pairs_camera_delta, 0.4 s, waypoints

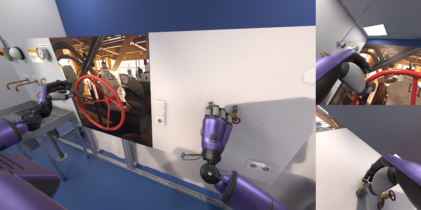R 324 53 732, 36 -44 82, -1 -89 -47, 19, tips 27 59 218, 37 103 220, 7 105 219, -22 104 213, -48 109 191. L -655 -128 892, 46 -34 82, 73 67 -13, 60, tips 26 -39 217, 37 -125 219, 7 -126 219, -22 -126 213, -48 -130 191. Camera 1558, -1 -89 -47

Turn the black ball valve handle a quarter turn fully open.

R: position x=+0 y=+0 z=-1 rotation rx=+0.0 ry=-0.2 rz=+0.5 grip=-6 thumb thumb_x=+0 thumb_y=-1 thumb_z=+0 index index_x=+0 index_y=-8 index_z=+0 middle middle_x=+0 middle_y=-7 middle_z=+0 ring ring_x=+0 ring_y=-8 ring_z=+0 little little_x=+0 little_y=-6 little_z=+0 | L: position x=-29 y=+24 z=-52 rotation rx=-0.7 ry=+0.9 rz=+0.2 grip=-1 thumb thumb_x=+0 thumb_y=-1 thumb_z=+0 index index_x=+0 index_y=+0 index_z=+0 middle middle_x=+0 middle_y=+0 middle_z=+0 ring ring_x=+0 ring_y=+0 ring_z=+0 little little_x=+0 little_y=+0 little_z=+0
